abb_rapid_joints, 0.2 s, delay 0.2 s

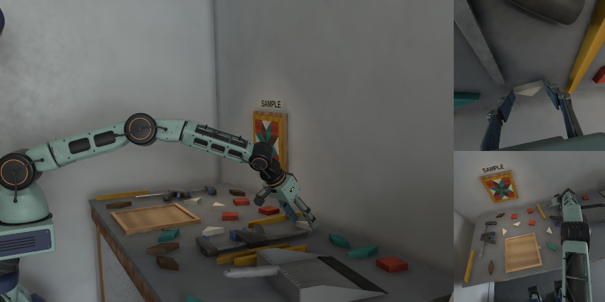R joints 18 69 -12 42 43 44 125, 832 -225 31, 59 12 -80, -19 98 1, 75. Torso joints 307. Base. Camera 12 -1453 472, 41 90 -14, 91 -42 -3
MoveAbsJ [18.1,69.2,-11.5,41.6,43.5,44.2,124.9], vmax, fine, tool0;
g_MoveTo 74.7;
Set_torso [306.8];
Set_base [0.0,0.0,0.0];

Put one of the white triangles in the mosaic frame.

MoveAbsJ [18.9,61.8,-8.4,52.4,44.1,43.7,116.6], vmax, fine, tool0;
g_MoveTo 66.4;
Set_base [-0.1,0.0,0.0];
